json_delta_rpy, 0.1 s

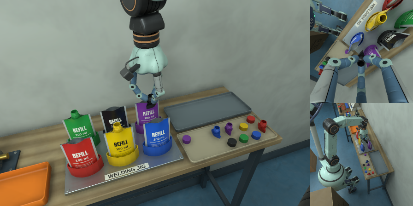R 399 12 202, -1 0 -100, 99 -14 -1, 14, tips 0 -15 145, 12 7 146, -14 8 146. Camera 33 278 523, 63 -48 -61, -63 -77 -4

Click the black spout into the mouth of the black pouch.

{"arm": {"position": {"x": 20.3, "y": 14.4, "z": -1.7}, "rotation": {"roll": -0.3, "pitch": -0.4, "yaw": -5.6}, "grip": 0.17}}
